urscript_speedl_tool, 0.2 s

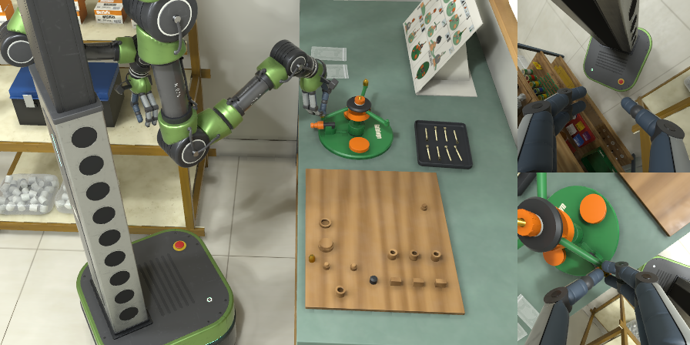R 167 1158 1466, 24 97 -2, -61 14 -78, 0, tips 0 -9 144, 12 6 146, -12 8 147. L -362 1292 1590, 10 92 -39, -63 36 69, 49, tips 0 34 146, 12 -32 146, -12 -33 147. Base. Camera 2118, -1 69 72, 100 1 0

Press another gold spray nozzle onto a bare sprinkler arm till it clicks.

speedl(in_tool([0.000, 0.000, 0.006, 0.02, 0.01, 0.00]), a=5) # right
rq_move(255) # right
set_thumb([0.000, 0.000, 0.000]) # right
set_index([0.000, 0.000, 0.000]) # right
set_middle([0.000, 0.000, 0.000]) # right
speedl(in_tool([0.000, 0.000, 0.000, 0.00, 0.00, 0.00]), a=5) # left
rq_move(154) # left
set_thumb([0.000, 0.000, 0.000]) # left
set_index([0.000, 0.000, 0.000]) # left
set_middle([0.000, 0.000, 0.000]) # left
set_base([0.000, 0.000, 0.00])
